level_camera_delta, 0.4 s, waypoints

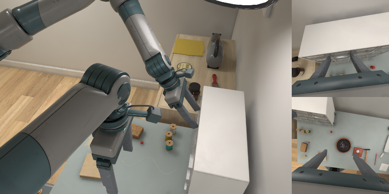R -67 539 328, 2 100 -1, -24 0 -97, 111. L 180 691 636, 56 82 -14, -24 0 -97, 80. Camera 726, -1 68 73, 100 1 0

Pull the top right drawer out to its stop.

R554556561494500473481 L465481527500500500501
